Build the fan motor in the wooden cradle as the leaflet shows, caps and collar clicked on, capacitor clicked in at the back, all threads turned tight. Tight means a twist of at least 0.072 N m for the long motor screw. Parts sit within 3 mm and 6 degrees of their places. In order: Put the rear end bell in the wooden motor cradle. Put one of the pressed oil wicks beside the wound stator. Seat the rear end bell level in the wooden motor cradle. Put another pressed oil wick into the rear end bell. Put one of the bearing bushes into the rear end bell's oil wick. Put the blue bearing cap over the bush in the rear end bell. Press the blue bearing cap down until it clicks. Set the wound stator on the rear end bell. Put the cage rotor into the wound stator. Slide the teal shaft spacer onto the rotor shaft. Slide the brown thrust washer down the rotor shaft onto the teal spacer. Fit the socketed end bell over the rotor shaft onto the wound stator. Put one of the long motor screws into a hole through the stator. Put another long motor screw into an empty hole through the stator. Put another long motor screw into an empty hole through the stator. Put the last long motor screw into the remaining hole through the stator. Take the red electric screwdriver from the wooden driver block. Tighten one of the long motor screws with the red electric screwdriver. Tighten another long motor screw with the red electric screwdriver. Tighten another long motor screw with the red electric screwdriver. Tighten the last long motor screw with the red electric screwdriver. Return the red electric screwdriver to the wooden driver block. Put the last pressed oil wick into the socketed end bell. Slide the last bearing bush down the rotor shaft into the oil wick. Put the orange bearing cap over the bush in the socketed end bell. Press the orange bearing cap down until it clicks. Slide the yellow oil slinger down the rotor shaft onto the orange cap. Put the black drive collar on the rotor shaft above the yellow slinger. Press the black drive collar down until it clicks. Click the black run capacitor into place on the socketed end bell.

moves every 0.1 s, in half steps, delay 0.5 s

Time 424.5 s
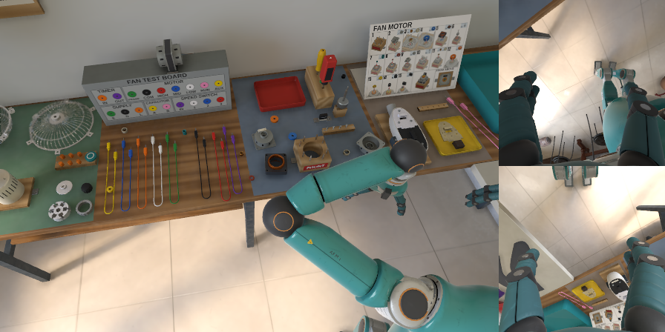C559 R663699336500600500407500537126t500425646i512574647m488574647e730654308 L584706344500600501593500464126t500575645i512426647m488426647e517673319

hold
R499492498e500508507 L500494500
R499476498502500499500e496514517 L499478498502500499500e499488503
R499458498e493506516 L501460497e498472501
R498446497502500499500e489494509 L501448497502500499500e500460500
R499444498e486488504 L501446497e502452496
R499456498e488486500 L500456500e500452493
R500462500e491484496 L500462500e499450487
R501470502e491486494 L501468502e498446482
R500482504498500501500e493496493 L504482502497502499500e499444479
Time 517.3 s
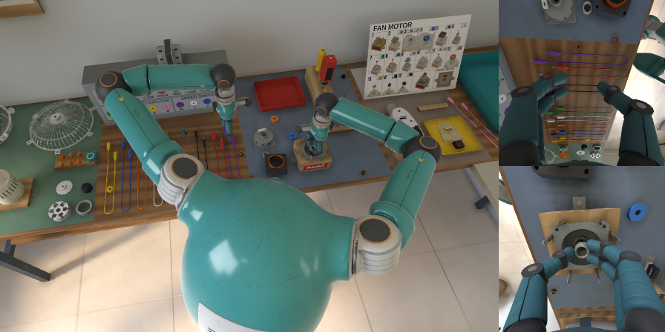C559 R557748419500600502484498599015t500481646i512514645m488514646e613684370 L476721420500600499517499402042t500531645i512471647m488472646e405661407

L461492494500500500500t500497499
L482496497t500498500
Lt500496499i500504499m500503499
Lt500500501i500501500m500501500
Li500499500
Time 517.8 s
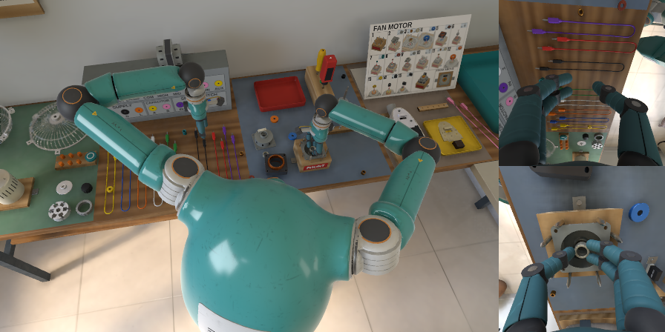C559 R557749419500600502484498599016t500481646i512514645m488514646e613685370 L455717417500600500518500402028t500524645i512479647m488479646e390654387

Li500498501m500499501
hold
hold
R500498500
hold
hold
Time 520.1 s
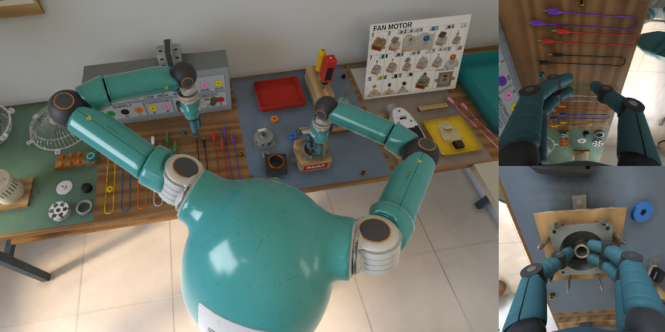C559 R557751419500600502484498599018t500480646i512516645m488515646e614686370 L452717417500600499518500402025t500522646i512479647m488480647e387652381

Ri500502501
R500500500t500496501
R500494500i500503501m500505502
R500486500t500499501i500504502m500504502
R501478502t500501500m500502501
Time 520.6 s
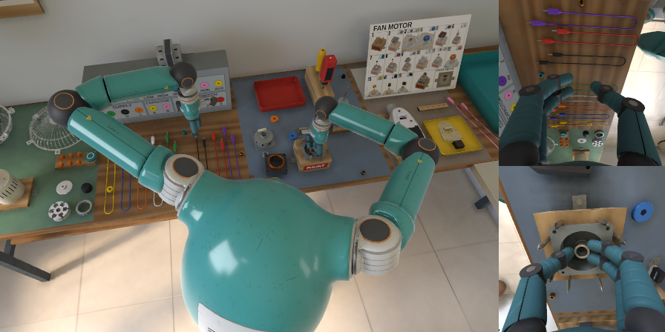C559 R557751419500600502484498599018t500480645i512516645m488515645e614686370 L452717417500600499518499402025t500522646i512479647m488480647e387652381

R499474503t500506498i500498500m500497499
R499482506t500506498m500495498
R500494507t500505500i500495500m500494500
R500500507t500503501
R499500506t500503501i500496501m500497501
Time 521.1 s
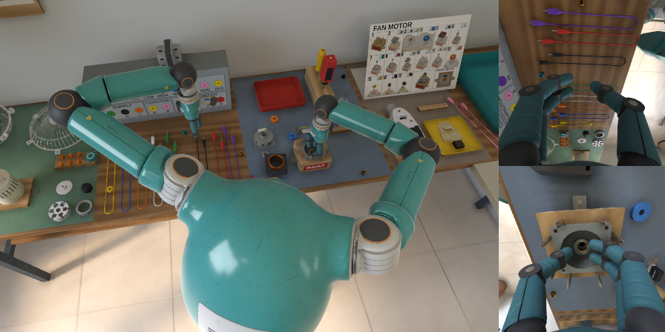C559 R557750419500600502484498599024t500478646i512519646m488519647e614686370 L452717417500600499518499402025t500522646i512479647m488480647e387652381

R499500506t500504500i500495500m500496500
R499502506t500505500i500495500m500494500
R499506506t500505500i500494500
R500510504t500505500i500495500m500494500
R501516502t500505500i500495500m500495500
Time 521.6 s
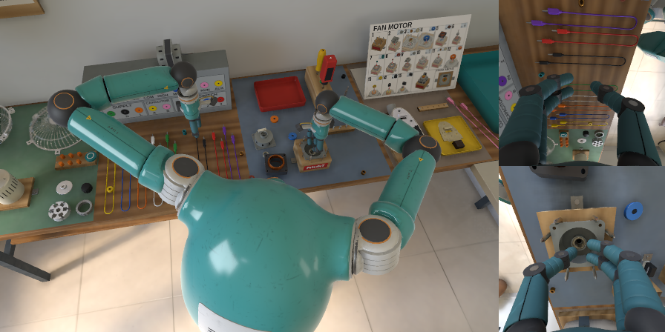C559 R557747420500600502484498599012t500485645i512515647m488513647e613684370 L452717417500600499518499402025t500522646i512479647m488480647e387652381

R501518502t500502499i500498499m500498499
R500512504t500504498i500496498m500496498
R500504507t500504498i500496498m500496498
R499494506i500497499e497490502
R499488503
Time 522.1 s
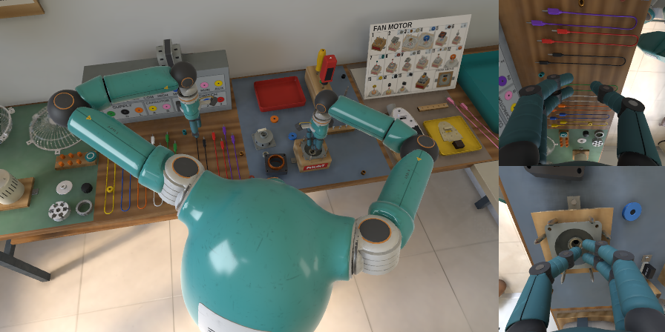C559 R557748422500600502484498599000t500492645i512508647m488507647e612685371 L452717417500600499518499402025t500522646i512479647m488480647e387652381

R502486499t500501500i500500501m500499500
R501490494t500497501i500503501m500504501 L500502500
R500490493t500492501i500508501m500509501
R500494493t500495500i500505500m500506500
R501498490t500492500i500508500m500509500
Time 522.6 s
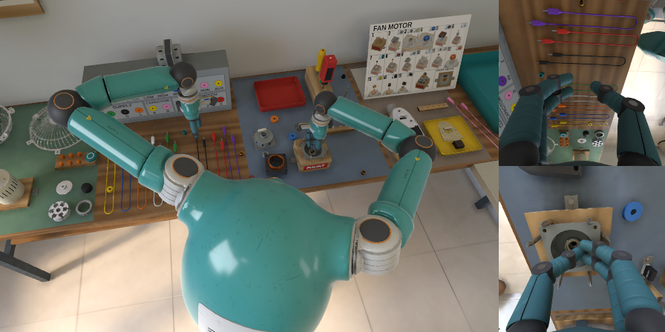C559 R557749423500600502484498599000t500495644i512505646m488504646e611685371 L452716417500600500518500402025t500522646i512479647m488480647e387652381

R501498490t500496500i500503500m500504500
R501498490t500493500i500507500m500507500
R500498493t500496500i500504500m500504500
R500500493t500495500i500505500m500505500
hold
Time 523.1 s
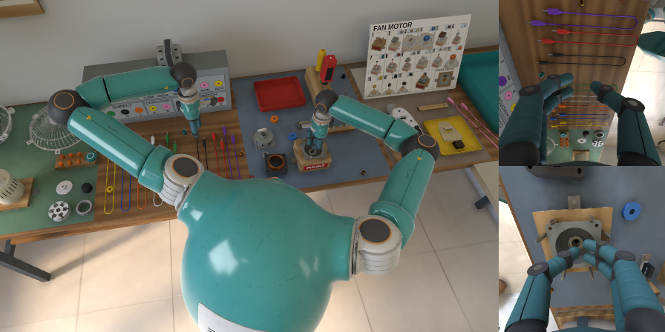C559 R557747421500600502484498599004t500489645i512510646m488510647e612683371 L452717417500600499518499402025t500522646i512479647m488480647e387652381

hold
hold
hold
R500484500
R503466498
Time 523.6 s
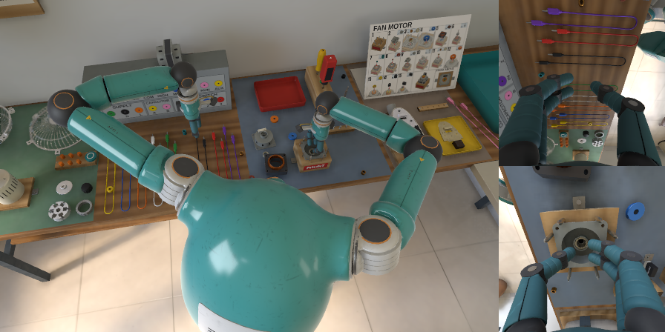C559 R557747419500600502484498599019t500481645i512517646m488518647e614683370 L452717417500600499518499402025t500522646i512479647m488480647e387652381

R525450491
R551448483
R579460472
R600482464e569480433 L500500500
R610496460e570484424
R611500459e564488421
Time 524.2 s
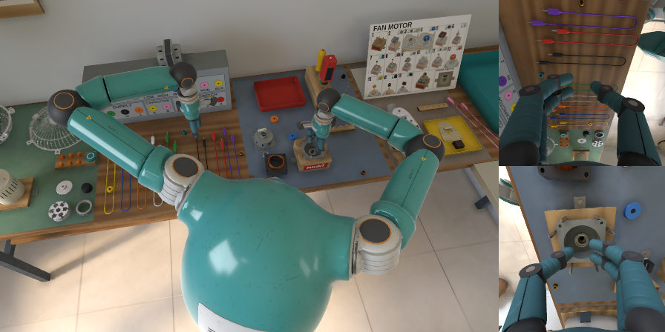C559 R558742419500600502484498599022t500480645i512519647m488519647e614682370 L452717417500600499518499402025t500522646i512479647m488480647e387652381

R608514461497500499500e556496423
R603530465i500501500e546502427
R585558471
R562576478
R535574488
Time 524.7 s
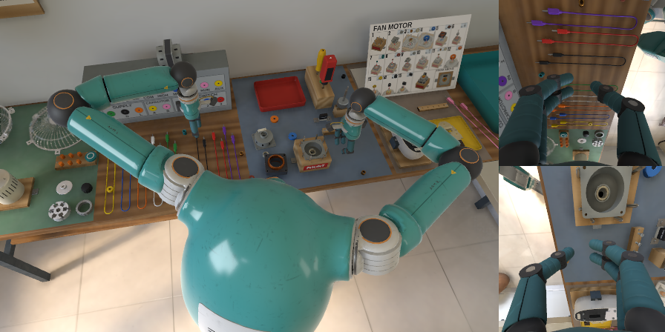C559 R582735410500600502484498599022t500480645i512519647m488519647e629675355 L452717417500600499518500402025t500522646i512479647m488480647e387652381

R514554496
R502528499
hold
hold
R500516500
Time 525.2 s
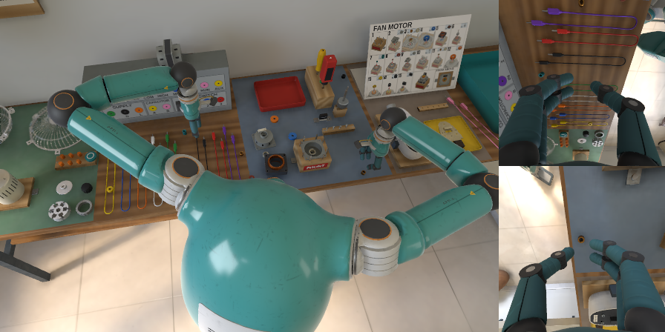C559 R604748401500600501484499599022t500480645i512519647m488519647e640678338 L452717417500600499518500402025t500522646i512479647m488480647e387652381

R499534503501500502500
R499542503t500503499i500497499m500497499
R500536500t500503500i500497500m500497500
R500528500t500502500i500498500m500498500
R500518500t500503499i500498499m500497499
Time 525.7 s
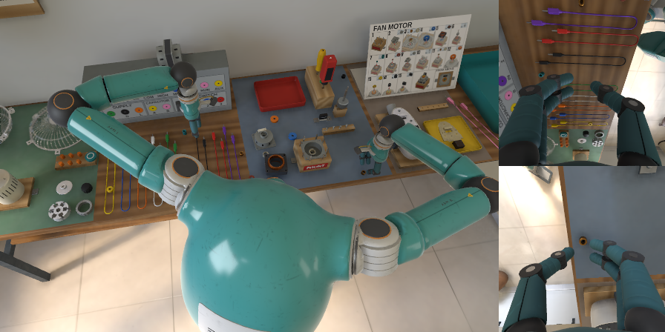C559 R605754401500600501484499599022t500480645i512520647m488519647e641682337 L452717417500600500518500402025t500522646i512479647m488480647e387652381

R500510500t500501500i500499500m500499500
Rt500503499i500497499m500497499
Rt500499500i500501500m500501500
Rt500502500i500499500m500498500
Rt500502501i500497501m500497501
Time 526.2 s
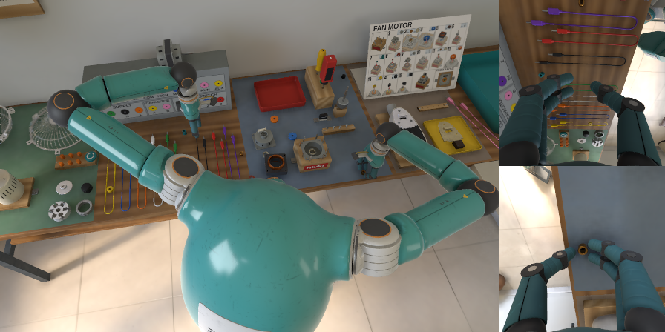C559 R605762401499600501484499599018t500482645i512517646m488517646e640686337 L452717417500600499518499402025t500522646i512479647m488480647e387652381

Ri500497501
Rt500503501i500496501m500496501
Rt500504500i500495500m500495500
Rt500505500i500495500m500494500
Rt500500499i500499500m500494500
Rt500503499i500497499m500497499
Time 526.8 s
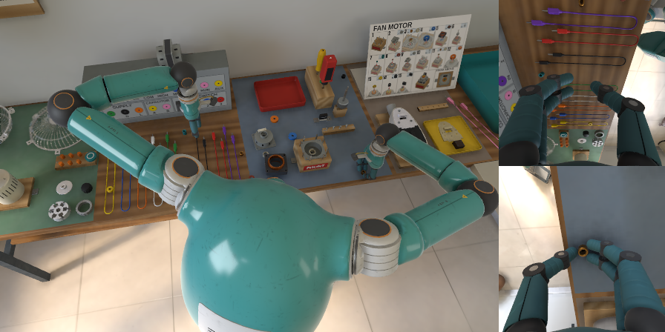C559 R605764401499600501484499599012t500485645i512515646m488514646e640687337 L451717417500600499518500402025t500522646i512479647m488480647e387652381

Rt500505498i500496498m500497498
Ri500497498m500499498
Ri500497499m500498499
Rm500497499
hold
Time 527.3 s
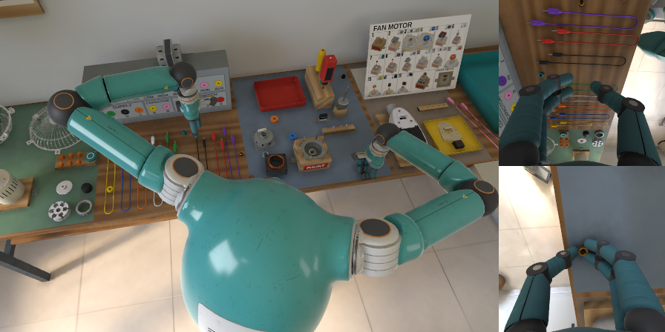C559 R605763401499600501484499599007t500486646i512512647m488509648e640687337 L451717417500600499518500402025t500522646i512479647m488480647e387652381

R500498500i500496499
R500486500
R500468500
R500444500e504466495
R500428500
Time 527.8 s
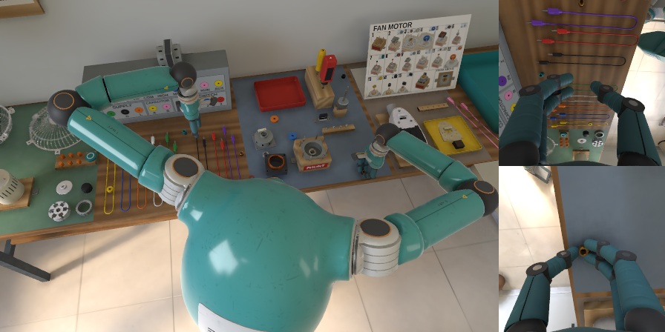C559 R605763401499600501484499599006t500488646i512512647m488510647e640687337 L452717417500600499518499402025t500522646i512479647m488480647e387652381

R501438502i500496498
R500458500500500500500
R500480500
R500492500t500505498m500496498
hold
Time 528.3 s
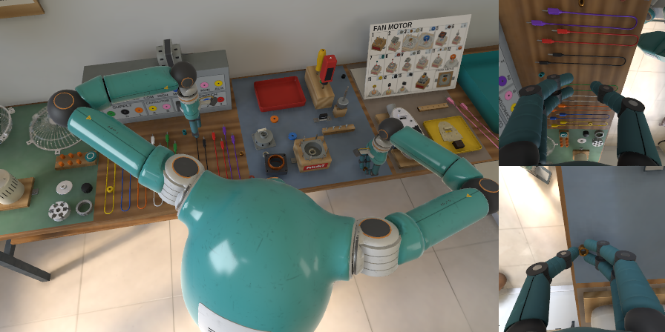C559 R605755401499600502484498599006t500488646i512511647m488510647e640683337 L452717417500600500518500402025t500522646i512479647m488480647e387652381

hold
B500498502
B502494510
B504488522
B506482533
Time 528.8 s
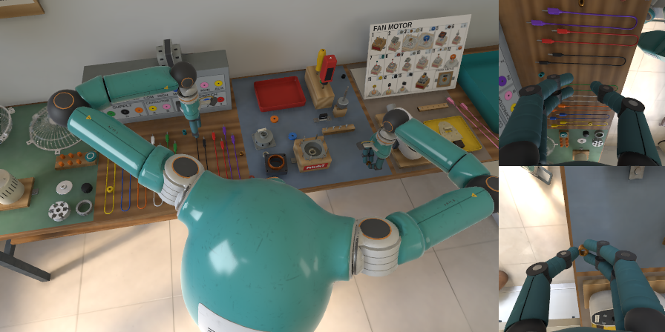C559 R605747401499600502484498599006t500488646i512511647m488510647e641678336 L452717417500600499518499402025t500522646i512479647m488480647e387652381

B507477542
B509472551
B510468558
B511466561
B512466563
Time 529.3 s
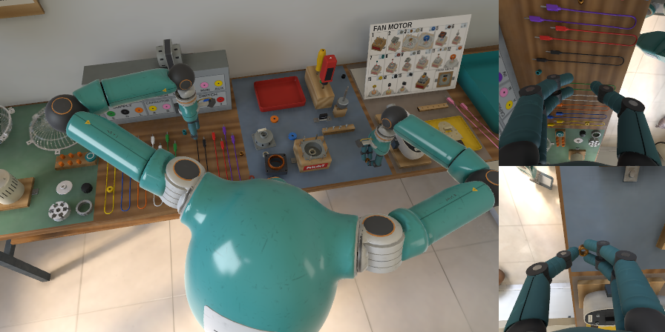C559 R604747405499600502480498598005t500488645i512511647m488510647e643678340 L450717414500600499522499402025t500522646i512479647m488480647e388652377

B512466563
B511467561
B510469556
B509473550
B507477542
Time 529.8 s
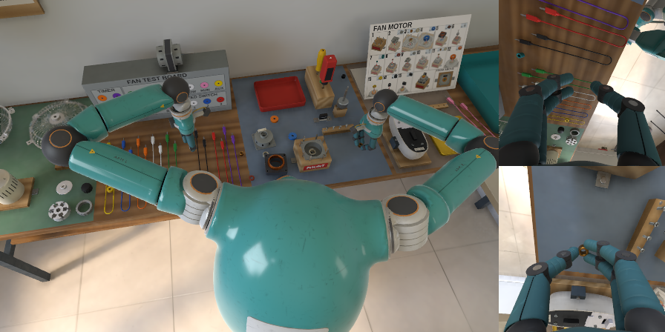C559 R601747423499600501460498592005t500488645i512511647m488510647e651678366 L448717401500600500541500409025t500522646i512479647m488480647e393652353

B505483532
B503489521
B501495510
hold
hold
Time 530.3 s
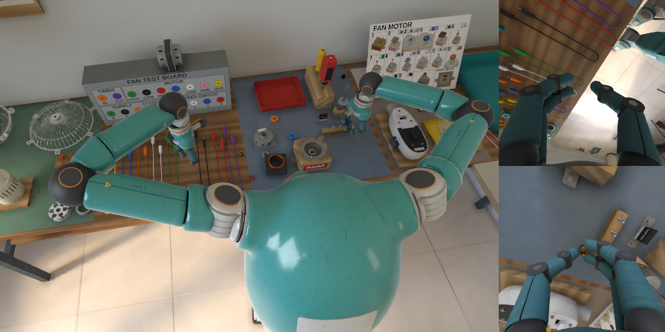C559 R593747441499600501442498582005t500488645i512511647m488510647e654678396 L448717387500600500559500419025t500522646i512479647m488480647e405652328

hold
hold
R499486498500502500500
R491468494500506500500
R472450477500516500500
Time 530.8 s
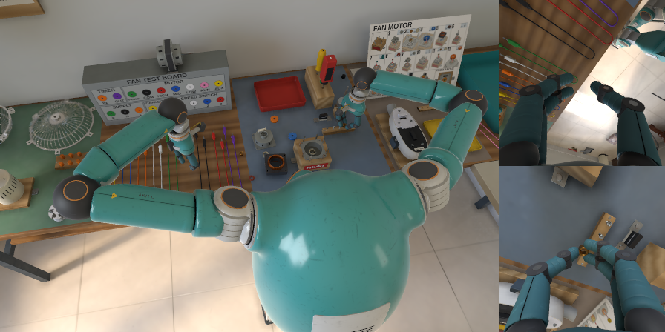C559 R590747445499600501438498578005t500488645i512511647m488510647e653678406 L448717383500600499563500423025t500522646i512479647m488480647e410652320

R454446460500526500500
R437456447500530500500
R425470440499530498500
R422480435499532498500
R421486434500532500500
